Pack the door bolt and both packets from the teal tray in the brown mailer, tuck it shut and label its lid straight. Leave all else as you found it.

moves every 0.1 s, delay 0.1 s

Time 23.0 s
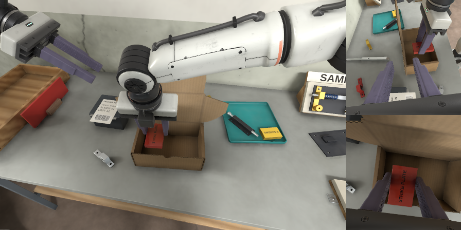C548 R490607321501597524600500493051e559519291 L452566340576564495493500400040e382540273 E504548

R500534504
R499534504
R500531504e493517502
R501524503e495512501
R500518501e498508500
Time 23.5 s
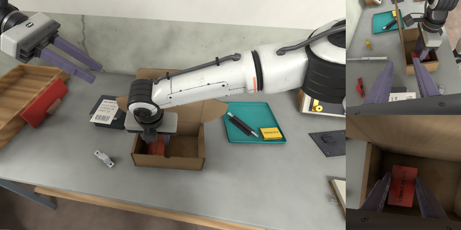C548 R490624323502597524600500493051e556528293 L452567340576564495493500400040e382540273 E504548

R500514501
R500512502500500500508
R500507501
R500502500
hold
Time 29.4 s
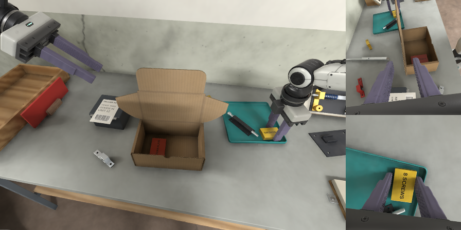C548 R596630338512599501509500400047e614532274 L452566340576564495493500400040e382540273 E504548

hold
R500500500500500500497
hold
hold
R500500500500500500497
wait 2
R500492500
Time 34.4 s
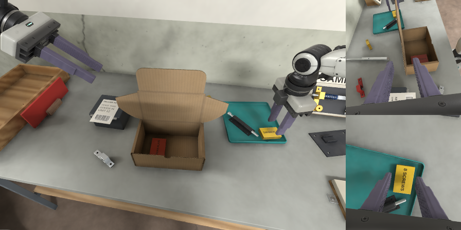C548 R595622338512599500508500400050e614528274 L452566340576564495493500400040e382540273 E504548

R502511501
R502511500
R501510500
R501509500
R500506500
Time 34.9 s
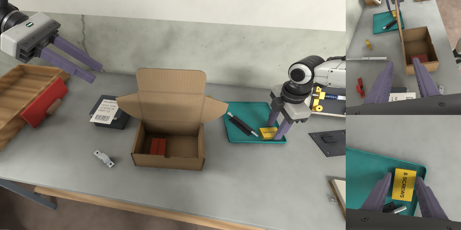C548 R596629339512599501508500400050e613532274 L452566340576564495493500400040e382540273 E504548

R500502500
hold
R500499500501500500497
hold
hold
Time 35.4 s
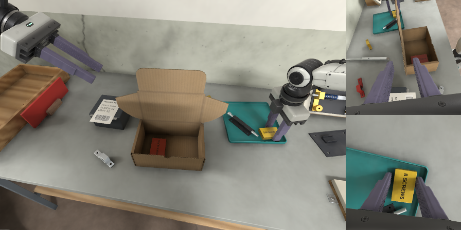C548 R596630339512599501508501400047e614532274 L452566340576564495493500400040e382540273 E504548

R500500500499500500497
hold
R500500500500500500497
hold
hold
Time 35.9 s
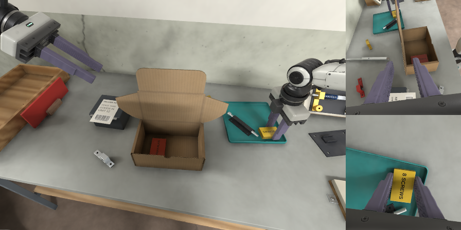C548 R596630339512599501508500400043e614532274 L452566340576564495493500400040e382540273 E504548

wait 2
R500492500
R500482500
R499468500
R497459499500499500500e504480494
R489457496500493500500e503476493
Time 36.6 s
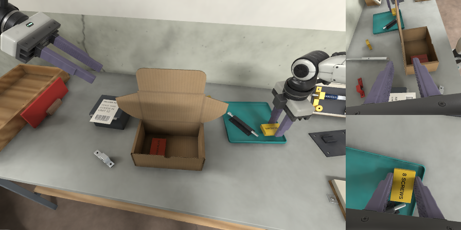C548 R596620339512599501508500400043e615526272 L452566340576564495493500400040e382540273 E504548

R481460491500487500500
R473465488499483500500
R468469486499482500500
R464473484499482500500
R463475483499482500500
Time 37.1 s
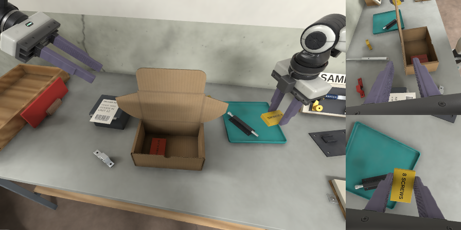C548 R583600333511599505535500406043e616516269 L452566340576564495493500400040e382540273 E504548

R462477484500483500500e493484501
R461479484500483500500
R459482483499482500500
R458486483499482500500
R457490485499482501500
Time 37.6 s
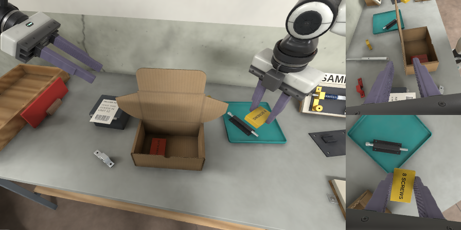C548 R563589324510599508562500421043e612511270 L452566340576564495493500400040e382540273 E504548

R456494487499482501500e480492512
R455499490500482500500e476493515
R454503493500482500500e473497517
R454508496500483501500e471502518
R455512498500483501500e470505518
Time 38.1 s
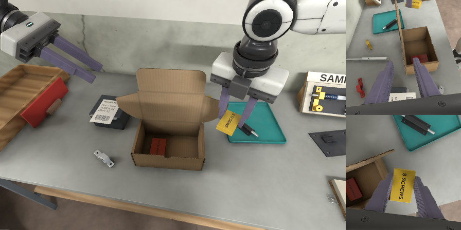C548 R536587317507599511587499450043e597507280 L452566340576564495493500400040e382540273 E504548

R456516500500482501500e468508518
R457518502500482501500
R459522503500482501500
R463524504500483500500
R473522503500487500500
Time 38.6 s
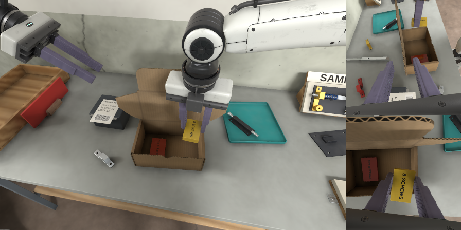C548 R513598318503599512598500482043e579514289 L452566340576564495493500400040e382540273 E504548

R484517502501491501500
R494510501501495501500
hold
hold
hold
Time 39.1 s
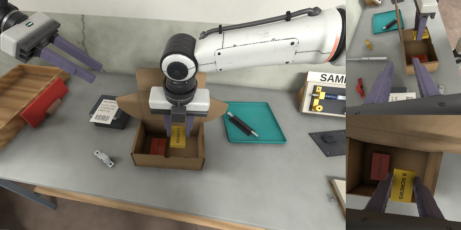C548 R507604318501599512600500494043e576518290 L452566340576564495493500400040e382540273 E504548

R501508501
R501518502e497507502
R500529503e495512503
R500535504
R500535504
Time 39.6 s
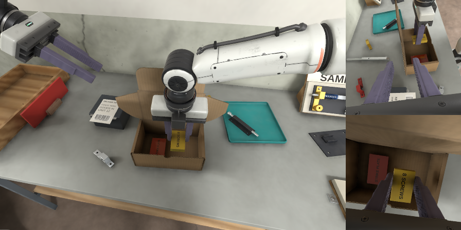C548 R507615320501599512600500493043e574523292 L452566340576564495493500400040e382540273 E504548

R501530504
R501524502
R500518502
R500515502
R500513501500500500509
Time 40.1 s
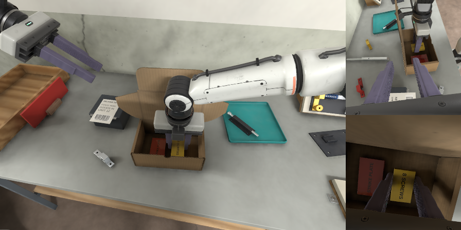C548 R507628321501599512600500493043e572531293 L452566340576564495493500400040e382540273 E504548

R500507501
hold
R500500500
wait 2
R500491499e499492500
R500481498e502485499
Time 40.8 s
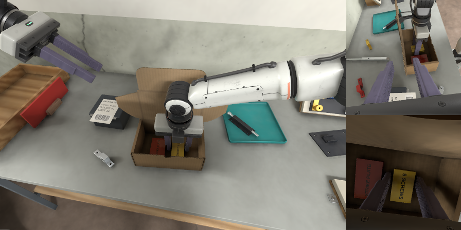C548 R507630321501599512600500493052e572531293 L452566340576564495493500400040e382540273 E504548

R500470497e504481498
R499461495e505478497
R500455495e507474495
R502454495
R515462498499498499500
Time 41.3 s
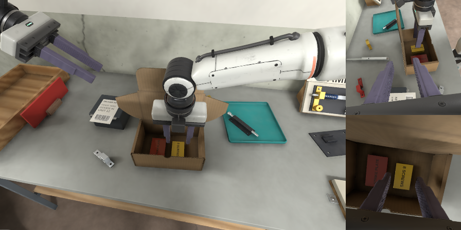C548 R507610319501599513600500493052e576519290 L452566340576564495493500400040e382540273 E504548

R530473501499495499481
R542485504499492499500
R548494506499488498500
R550499506498487497500e537500485
R550501507498487497500e533500484
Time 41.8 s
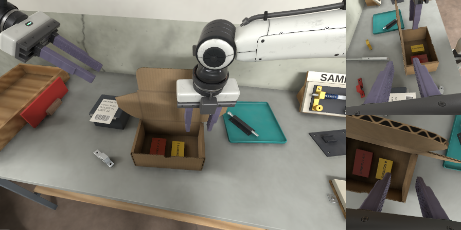C548 R527599321501599511600498509038e595516284 L452566340577564495493500400040e382540273 E504548

R549502508498487497500e531501483
R549502510498487497500
R548502515498487497500
R545505520498487497500
R539508527498487496500
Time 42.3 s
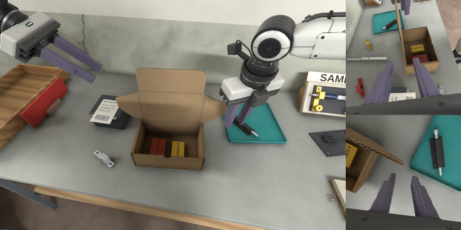C548 R553601327503600508594495533033e610519276 L452566340577564495493500400040e382540273 E504548

R533512534498486496500
R525517537498487497500e487511512
R518521536499488497500e482512515
R511521526500490497500
R505518514500493498500
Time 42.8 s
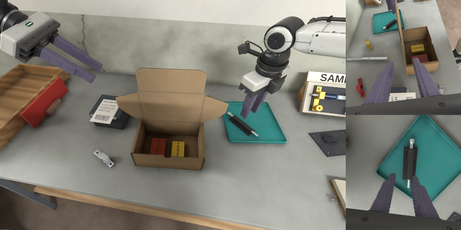C548 R568609345507600505583492554033e604526281 L452566340576564495493500400040e382540273 E504548

R501510506
R500503503
hold
hold
R500509499500499500500
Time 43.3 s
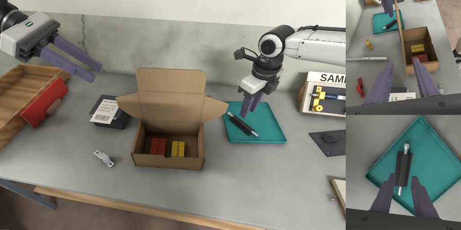C548 R569613348508600505581491558033e602528282 L452566340576564495493500400040e382540273 E504548

R501517500
R502522500
R502522501
R502520500
R501517501
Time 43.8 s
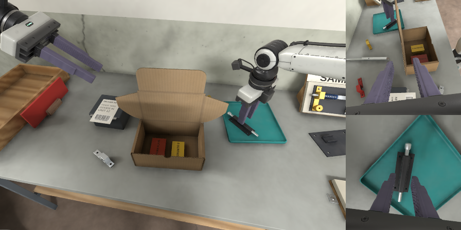C548 R570624348508600505580491559033e602533283 L452566340576564495493500400040e382540273 E504548

R501515501
R501513501e497504502
R501508500
R500502500
hold
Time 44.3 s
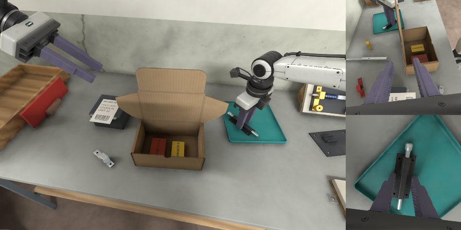C548 R571629348508600505580491559033e601536284 L452566340576564495493500400040e382540273 E504548

R500500500500500500467
hold
hold
hold
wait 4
R500491500
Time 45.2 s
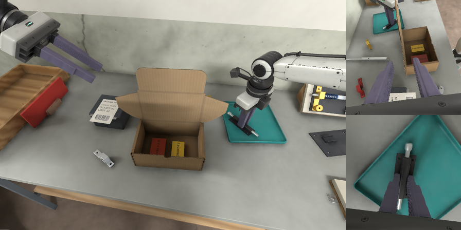C548 R570629348508600505580491559016e601536283 L452566340576564495493500400040e382540273 E504548

R499481500
R499467501
R499457499
R498450497e506472493
R496449493
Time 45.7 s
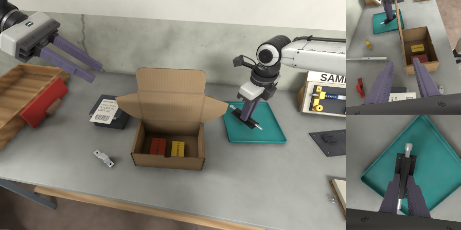C548 R570614348508600506580491559016e603526281 L452566340576564495493500400040e382540273 E504548

R492450487
R488454481500499500500
R485457476500494500500
R483460472500489500500e508478487
R481464468500487500500e508478486
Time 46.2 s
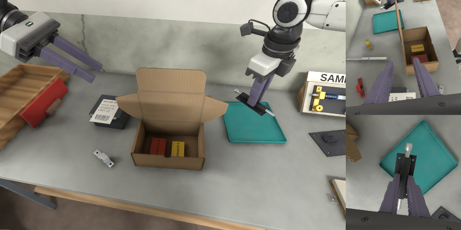C548 R564588338507599507577490564016e608514275 L452566340577564494493500400040e382540273 E504548

R478468465500485500500
R474476464500484500500
R469485464499484500500
R463496469499485500500
R456507476499485500500e482495512
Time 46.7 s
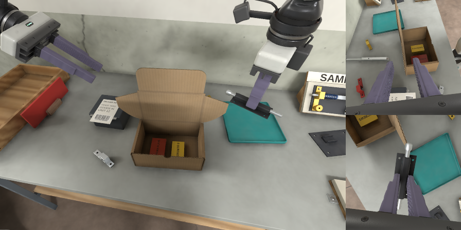C548 R550575319506599509555489583016e608507272 L452566340576564495493500400040e382540273 E504548

R453515485499485500500e474498518
R452518493500485500500e469504522
R452521497500485501500e467507522
R452522500500485501500e464509521
R454523502500485500500e462512520
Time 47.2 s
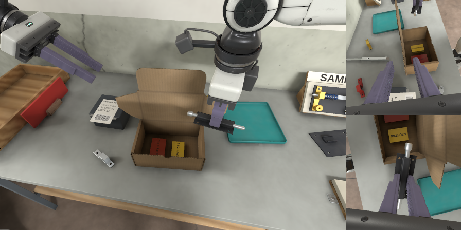C548 R524585313503599510529490595016e591509283 L452566340576564495493500400040e382540273 E504548

R454524503500485500500e462515518
R456525505500487501500e462515515
R460526505500491501500e463516512
R471523504500495501500e473515508
R483518502e484510504
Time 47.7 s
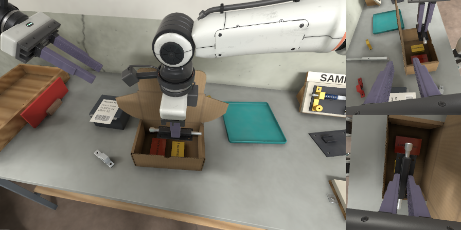C548 R501599315501600509507491599016e571518291 L452566340576564495493500400040e382540273 E504548

R493510502
hold
hold
hold
R500509500
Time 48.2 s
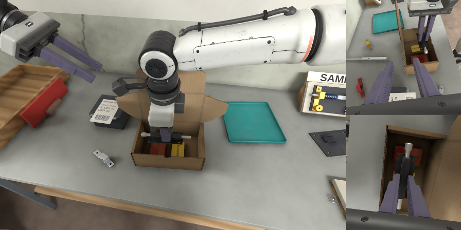C548 R498603315501600509507491599016e569519291 L452566340576564495493500400040e382540273 E504548

R501521500
R501532500
R501536500
R501531499
R500523500e497509501
